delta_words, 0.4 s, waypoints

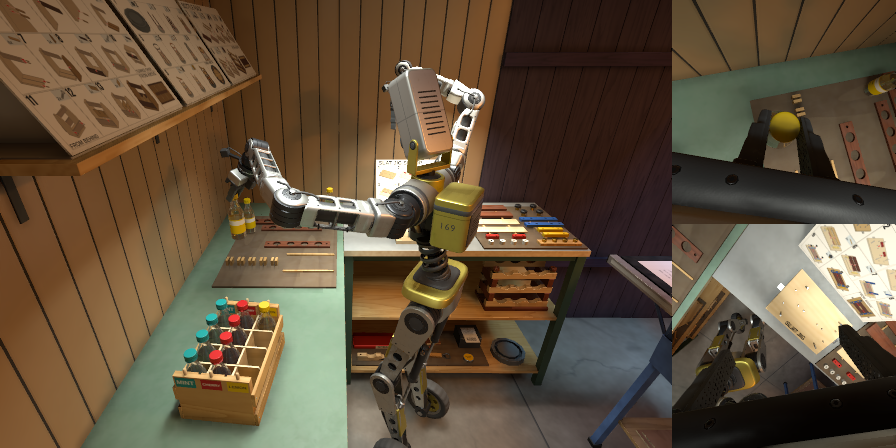R 262 320 1547, 0 100 0, 54 0 84, 110. L -346 476 1152, -51 83 24, 43 0 90, 28. Base. Camera 826, 0 45 89, 100 0 0

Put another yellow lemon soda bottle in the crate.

R right 1 tipaway 0 L right 1 up 1 tipaway 0 close 28 B500500645
